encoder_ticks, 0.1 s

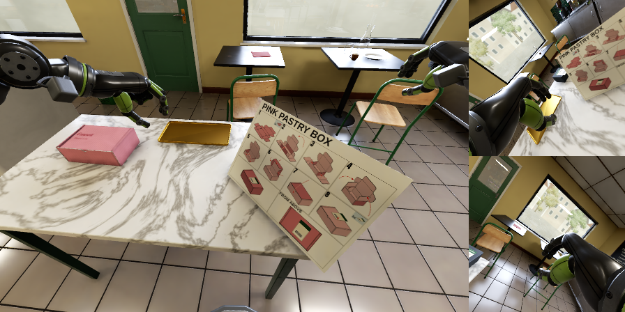R joints 96 82 -72 113 50 -51 47, 545 -403 372, 64 -5 -77, 77 -6 64, 29, tips 15 25 125, 23 68 125, 6 69 126, -10 40 66, -22 39 60. L joints 104 67 -83 108 103 -52 -2, 499 199 306, 22 -21 -95, -67 67 -30, 36, tips 15 -21 125, 23 -72 125, 6 -72 125, -10 -40 66, -21 -39 59. Torso joints 375. Base. Camera 103 -3 548, 72 1 -69, 1 -100 0
3140,2982,1231,3337,2622,1469,2586,29,15,25,125,23,68,125,6,69,126,-10,40,66,-22,39,60,3231,2805,1103,3275,3224,1454,2026,36,15,-21,125,23,-72,125,6,-72,125,-10,-40,66,-21,-39,59,375,0,0,2048

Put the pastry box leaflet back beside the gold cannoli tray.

3140,2982,1231,3338,2621,1468,2587,29,15,24,124,23,68,125,6,68,126,-11,40,66,-21,39,60,3231,2806,1103,3274,3225,1455,2024,36,15,-21,125,23,-72,125,6,-73,125,-10,-40,66,-21,-39,60,375,-3,-14,2049
